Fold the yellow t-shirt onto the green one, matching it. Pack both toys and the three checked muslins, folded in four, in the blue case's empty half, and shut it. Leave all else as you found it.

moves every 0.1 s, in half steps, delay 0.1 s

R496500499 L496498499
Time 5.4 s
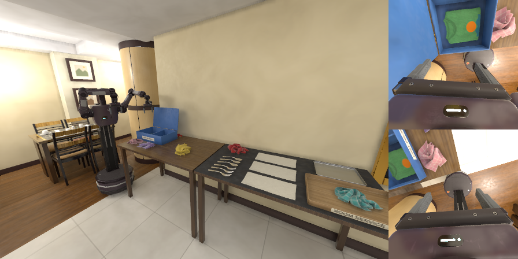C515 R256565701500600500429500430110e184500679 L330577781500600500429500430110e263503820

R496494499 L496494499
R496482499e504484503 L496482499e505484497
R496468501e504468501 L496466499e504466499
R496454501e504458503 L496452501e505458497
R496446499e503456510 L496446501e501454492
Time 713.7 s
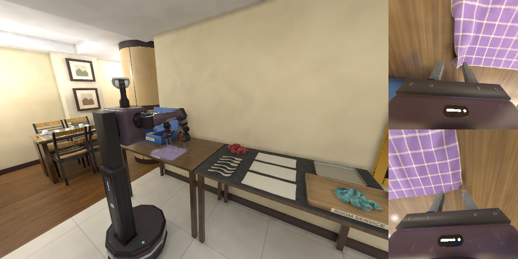C515 R470653627499600504555497583045e467549556 L416654663505600500445503417045e351550635

R459486442 L459484442
R459488442498500502500 L462490440498500502500
R461502444 L463504443
R465516447498500502500 L467516447498500502500
R467522447 L467522447
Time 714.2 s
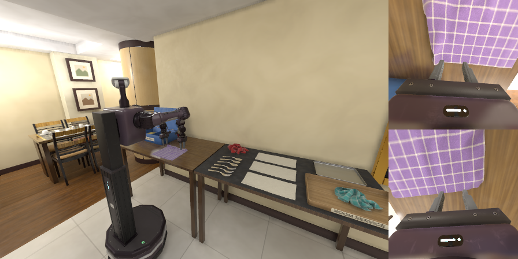C515 R460652613498600503556499583045e475547546 L407653649504600499445501417045e339548639

R469520449 L468520451
R478512467 L478510469
L491502489
L498500498
Le508494499
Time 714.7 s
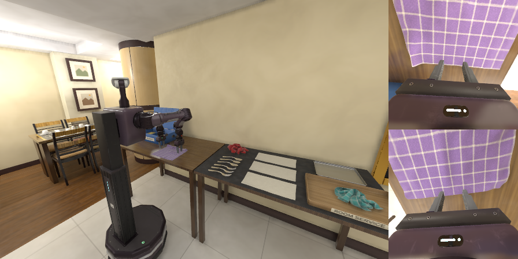C515 R455656605497600502556500583045e477548543 L402656641503600498445500417045e335549640

hold
hold
R497518492 L495518493
R495536489 L491538489
R497534492 L493536491
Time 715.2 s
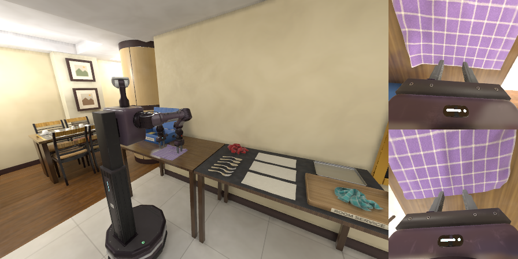C515 R455659604497600502555500583045e477550543 L401659640503600498445500417045e336551640

R498520498 L498520498
R498510500
R498502498 L498502498
hold
hold
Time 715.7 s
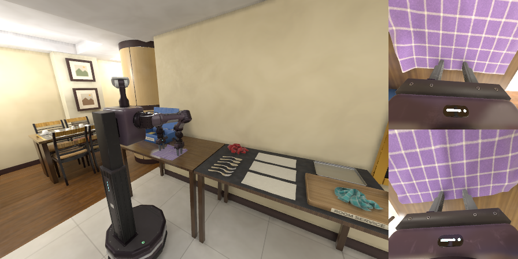C515 R455663604497600502555500583045e477552544 L401663639503600498445500417045e337552640

R498502498500500500494 L498502498500500500494
hold
L498502498500500500494
hold
hold
hold
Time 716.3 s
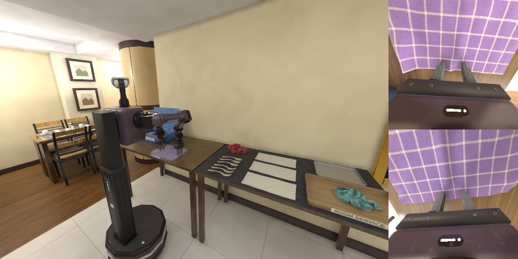C515 R455663604497600502555500583039e477552544 L401663639503600498445500417039e337552640

R498502498500500500497 L498502500500500500496
hold
hold
hold
R498502498500500500495 L498502498500500500496
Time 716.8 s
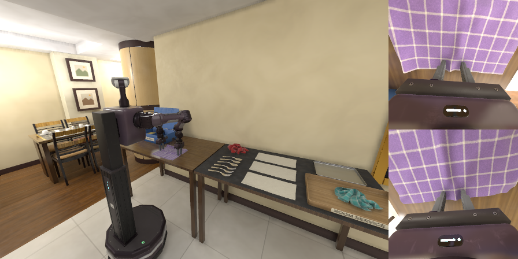C515 R455663604497600502555500583036e477552544 L401663639503600498445500417036e337552640

hold
R498502498500500500497 L498502500500500500496
hold
R498502498500500500495 L498502498500500500496
hold
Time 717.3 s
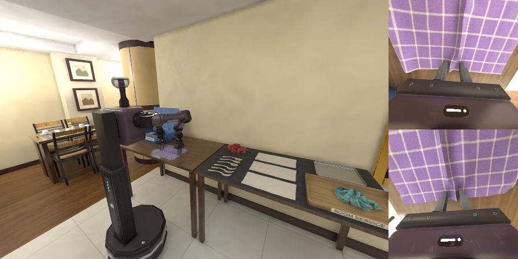C515 R455663604498600502555500583024e477552544 L401663639503600498445500417024e337552640

R500502498500500500496 L498502500500500498495
hold
hold
R498502498500500500496 L498502498500500500497
hold
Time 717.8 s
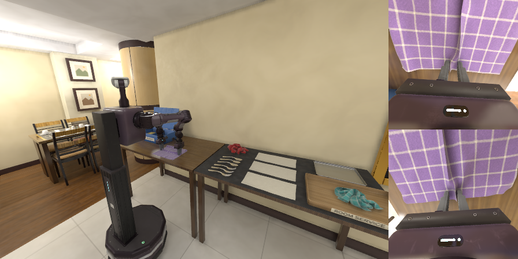C515 R455663604497600502555500583016e477552544 L401663639503600498445500417016e336552640

R498502498500500500495 L498502500500500500495
hold
hold
hold
R500502498500500500494 L498502498500500500494
R500502498500500500494 L498502498500500500494
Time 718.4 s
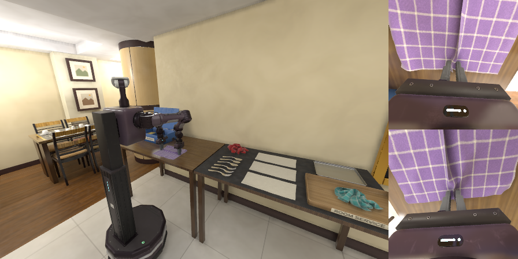C515 R455663604498600502555499583003e477552544 L401663639503600498445500417004e336552640

R499502496
L498502500500500500495
hold
hold
hold
hold
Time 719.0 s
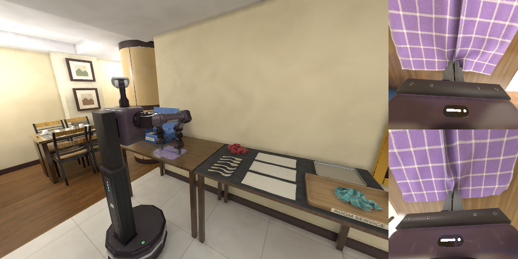C515 R455663604498600502555499583003e477552544 L401663639503600498445500417002e336552640

hold
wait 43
R499488496 L498488500
R499474496 L496474499
R500464498 L498466498
R497460495 L497462495
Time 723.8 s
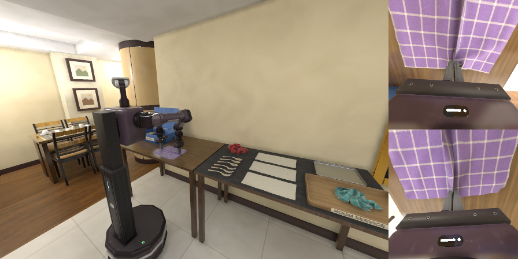C515 R455659604497600502555500583003e478550542 L401659640503600498445500417002e335550640

R492444487e506468487 L490444486
R485428478e507458481 L487426480e478456501
R483418474e507456475 L483418476
R483416476 L481416473
R483418476 L483418474
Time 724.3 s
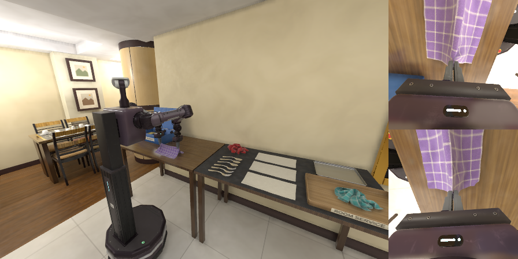C515 R451639599498600503555499583003e480539535 L397639634504600498445501417002e327539641

R482424471498500502500 L481424473
R473450458495500503500 L473450458497500504500
R463476445494500503500 L463476443493500505500
R458488436494500503500e505492480 L458488436493500505500e482494500
R458488436494500503500 L458488438494500503500e482490498
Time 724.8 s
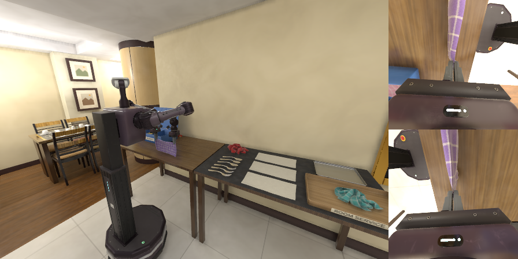C515 R443627586495600499555503583003e482533527 L389627622501600495445497417002e320534640

R458488436493500505500 L458488436494500503500e482488498
R458490438493500505500e500482484 L458490436493500505500e489480494
R460496438494500503500e498480488 L460496438493500505500e493484495
R460502440493500505500e501496490 L462502440493500505500e492498499
R462504440493500505500 L462506440493500505500e495508503
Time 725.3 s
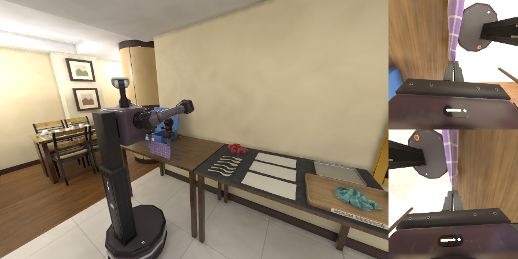C515 R432625569491599493555510583003e483530522 L378626605497599490445490417002e317530639

R465504445494500503500 L463506445494500503500e492506503
R478502467 L478502467496500501500e496504501
R491500489 L491500489
hold
hold
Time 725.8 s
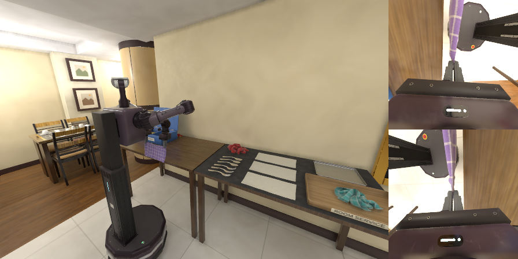C515 R427626562490599491555513582003e483531520 L373626598496599487445486417002e316531639

hold
hold
hold
hold
hold
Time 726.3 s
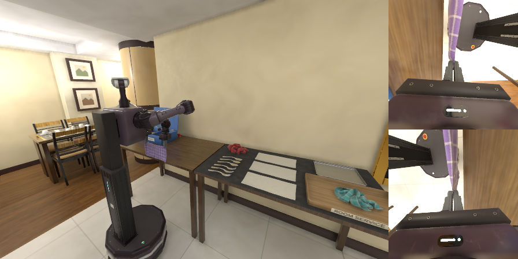C515 R427626562490599490555514582003e483531521 L373626598496599487445486417002e316531639

hold
hold
hold
hold
hold
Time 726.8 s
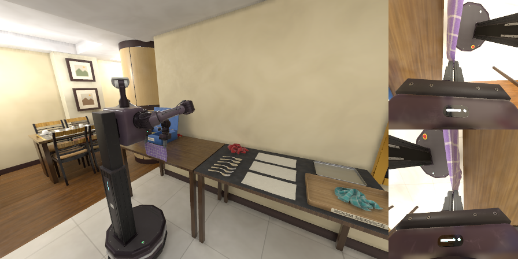C515 R427626562490599490555514582003e483531521 L373626598496599487445486417002e316531639

hold
hold
hold
hold
hold
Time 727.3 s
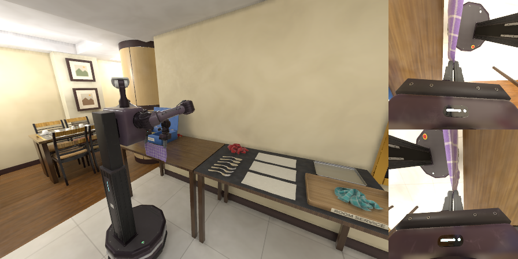C515 R427626562490599490555514582003e483531521 L373626598496599487445486417002e316531639

hold
hold
hold
hold
hold
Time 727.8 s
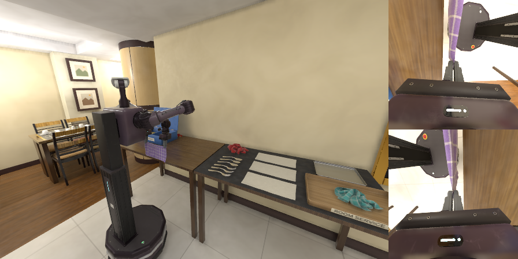C515 R427626562490599490555514582003e483531521 L373626598496599487445486417002e316531639

hold
hold
hold
hold
hold
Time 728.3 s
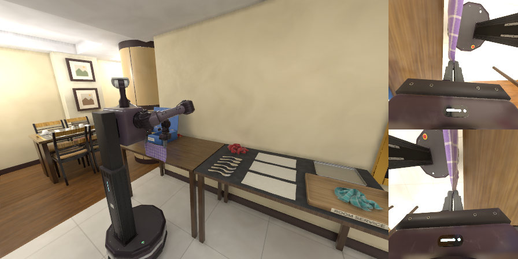C515 R427626562490599490555514582003e483531521 L373626598496599487445486417002e316531639

hold
hold
hold
hold
R498528498 L498526498
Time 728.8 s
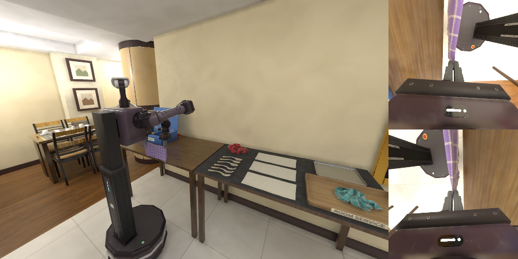C515 R427626562490599490555514582003e483531521 L373626598496599487445486417002e316531639

R498556498 L498554498
R500564500 L500564500
R502560502 L502560502
R510540515 L510540515
R518518529 L518518531
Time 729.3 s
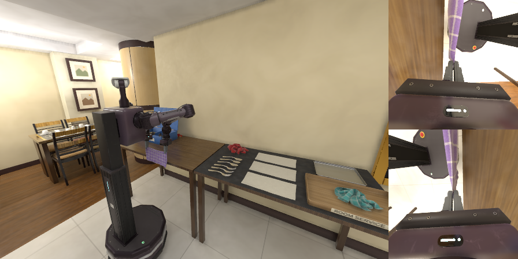C515 R428641564490599490555514582003e484539526 L374641599495599486445486418002e320540641

R523510535 L523510537e514498498
R525510540 L525510538
R530516546e491500525 L530516544
R533522553 L533522551
R535524555 L535524555
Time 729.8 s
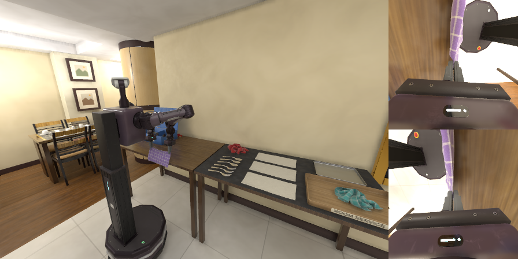C515 R436646576490599490555514582003e482540532 L383646612495599486445486418002e324541641

R535526553 L535526555
R535528553500500502500 L533528553498500500500
R535530553498500502500 L535530553498500502500e543514496
R535532553498500502500 L535532555498500502500e549516493
R533530553498500502500 L535530553498500502500
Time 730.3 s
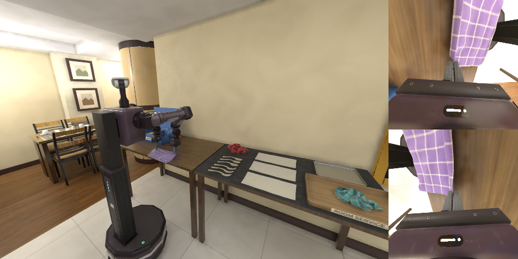C515 R447654591488599488555516582003e478545541 L393654628494599484445484418002e334545640

R528524546495500503500 L530526544495500503500
R525518540493500505500 L525518538494500503500
R523516535493500505500 L521516535493500505500
R522514533494500503500 L519516535493500505500
R520512531494500503500 L520512533493500505500
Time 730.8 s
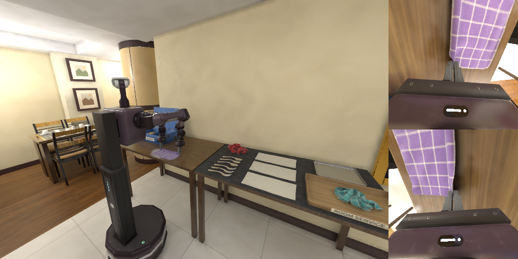C515 R455660603484597482554524581003e470551553 L401661639490597478446476419002e347551637

R518508529494500503500 L519508527494500503500
R510504514e476524527 L510502514
hold
R499498496 L496498497
hold
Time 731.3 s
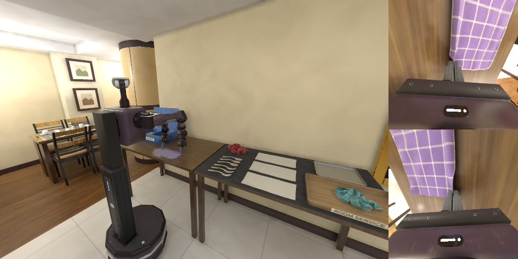C515 R457662607482596479553527580003e466554557 L403662643488596475446473420002e352554634

R498498500500500500509 L498500500500498502510
R498498500502500500500 L498500500500500500500
R500498500504500499517 L498498500502500498518
R502496502505500497500 L500494502506500497500
R503494505507500495511 L503494505507500495526
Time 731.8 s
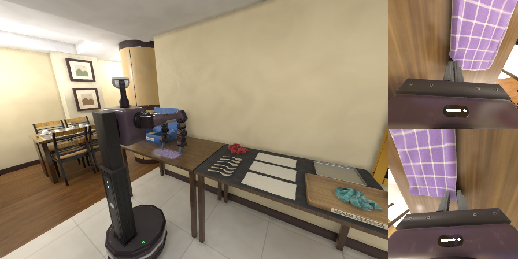C515 R458661608483597481554525581020e467554557 L404662644489597477446475419002e351553635

R503494506507500495500 L505496507507500495500
R505494509507500495500 L505496509509500495500
R507494509511500493500 L507494511511500493500
R509494509513500492500 L506492513511500491504
R509492511513500492500 L507490511513500492500
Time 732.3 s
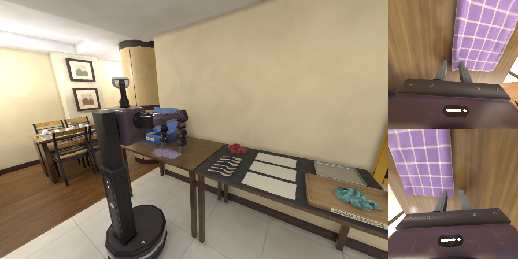C515 R460660611489599490555514582028e470552553 L406660647495599486445486418030e348551636

R506490513513500492504 L507490511513500492500
R505480509511500493500 L505482507511500493500
R502470502509500495507 L501470504509500493505
R500464500509500495500 L500464500509500495500
R500464498507500495500 L498464500507500495500
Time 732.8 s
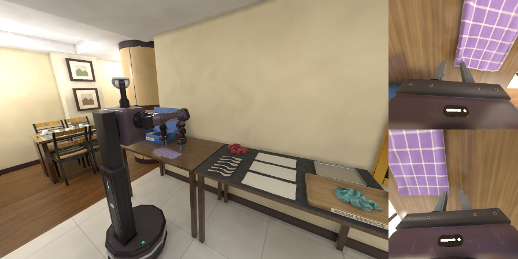C515 R461654613496600500555502583035e474548548 L407654649502600496445498417035e342547638

R500474498505500497500 L500474498505500497500
hold
R498498500
L498500500
hold
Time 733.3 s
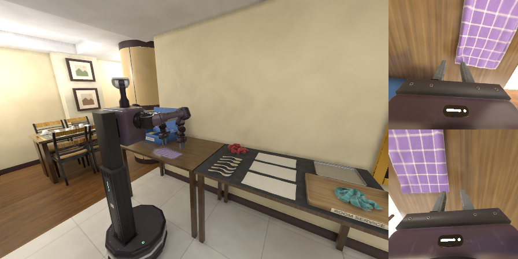C515 R461651613497600502555500583035e475546547 L407651649503600498445500417035e341545639

hold
hold
hold
R478492483500514500512 L511492493498514498513
R456486466502530500525e515496478 L524486489498528498525
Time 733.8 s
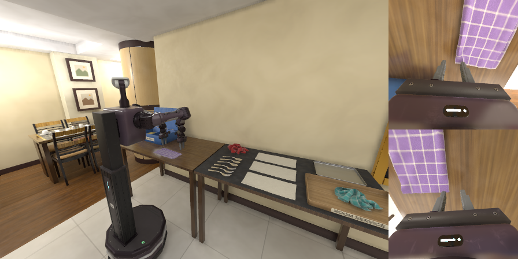C515 R459651612497600502559500581035e475546546 L408651649504600497441500419035e341545638

R451484459502534502500e515496476 L528482486500534498500
R451484459502534502500 L528482484498534498500
R450488465502534502500 L527488481498534498500
R451494473502532502500 L523492477498534498500
R453496475502532502500 L523496477498532500500
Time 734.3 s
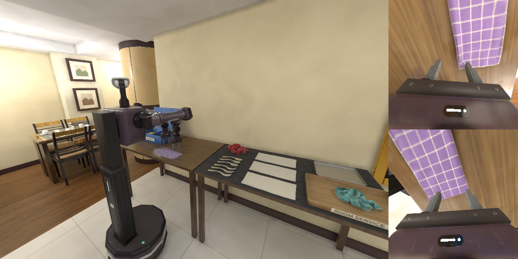C515 R446647603496600506582500557060e479547539 L416647644504600495418500443060e348542636

R453494475502534502500 L524496475498532500500
R454494480502534502500 L520494468498534498500
R458494484502534500500 L519492464498534498500
R460496484502534500500e492504513 L517494464496534497500
R459496486504532501500 L517494462496532499500e531494482
